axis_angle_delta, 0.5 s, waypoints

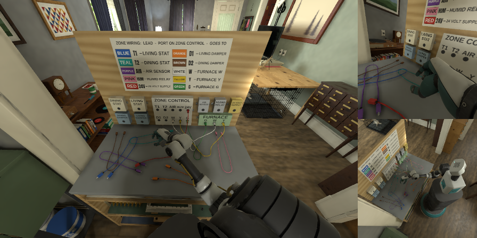R 540 -238 982, 46 43 -78, 89 -22 41, 18, tips 15 24 125, 15 69 125, 7 44 74, -10 41 66, -21 39 60. Base. Head -38 39. Camera 59 -56 1554, 61 -47 -63, -61 -79 0

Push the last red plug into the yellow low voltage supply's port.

position: -0.4 10.0 -7.8; rotation: 0.59 0.72 0.36 27.2; gripper: 1.8; thumb: 0.1 0.1 0.0; index: 0.0 0.0 0.0; middle: 0.0 0.0 0.0; ring: 0.0 0.0 0.0; little: 0.0 0.1 -0.1
head: -0.1 0.0
